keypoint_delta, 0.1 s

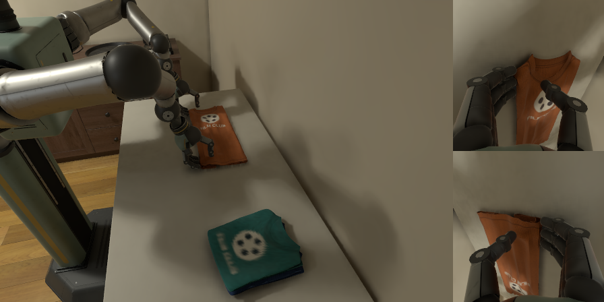R -91 626 716, 40 91 9, -89 41 -22, 41, tips 0 -30 145, 23 28 147, 0 29 147, -23 28 146. L -170 626 1071, 40 91 9, 89 -41 21, 41, tips 0 30 145, 23 -29 147, 0 -29 147, -23 -29 147. Base. Camera 666, -1 64 77, 100 1 0

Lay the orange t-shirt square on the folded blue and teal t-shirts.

R498498500504498500496501498t500500500i500500500m500501499r500500500 L498498501504498500496502498t500501500i500500500m500500500r500499500 B500500500
